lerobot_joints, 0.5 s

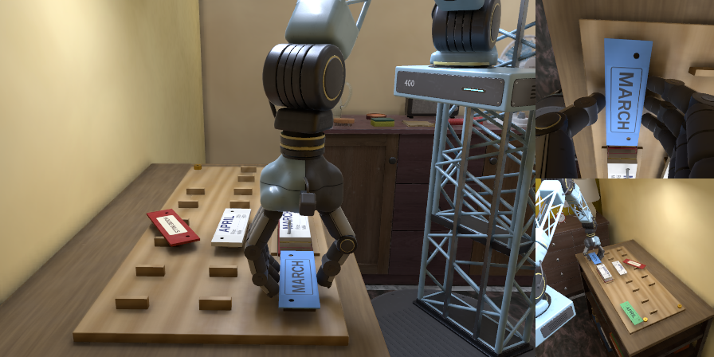R joints -28 55 1 86 -2 38 57, 726 359 50, 1 -1 -100, 89 -46 1, 52, tips 0 -39 176, 30 37 178, 0 37 178, -30 37 178. Torso joints 574. Base. Camera 1015 879 367, -40 -87 -28, -91 42 0
{"j1.pos": -28.0, "j2.pos": 55.4, "j3.pos": 0.8, "j4.pos": 86.2, "j5.pos": -2.3, "j6.pos": 38.3, "j7.pos": 57.4, "grip.pos": 34, "thumb_x.pos": 0.0, "thumb_y.pos": -38.5, "thumb_z.pos": 176.1, "index_x.pos": 30.3, "index_y.pos": 36.8, "index_z.pos": 178.2, "middle_x.pos": 0.0, "middle_y.pos": 36.7, "middle_z.pos": 178.1, "ring_x.pos": -30.3, "ring_y.pos": 36.6, "ring_z.pos": 178.1, "t1.pos": 573.6, "forward.pos": 0.0, "left.pos": 0.0, "turn_left.pos": 0.0}

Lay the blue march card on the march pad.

{"j1.pos": -25.3, "j2.pos": 47.0, "j3.pos": 0.8, "j4.pos": 95.2, "j5.pos": -2.2, "j6.pos": 37.7, "j7.pos": 54.7, "grip.pos": 33, "thumb_x.pos": 0.0, "thumb_y.pos": -37.3, "thumb_z.pos": 176.0, "index_x.pos": 30.3, "index_y.pos": 36.8, "index_z.pos": 178.2, "middle_x.pos": 0.0, "middle_y.pos": 36.4, "middle_z.pos": 178.1, "ring_x.pos": -30.3, "ring_y.pos": 36.4, "ring_z.pos": 178.1, "t1.pos": 573.4, "forward.pos": 0.0, "left.pos": 0.0, "turn_left.pos": 0.0}
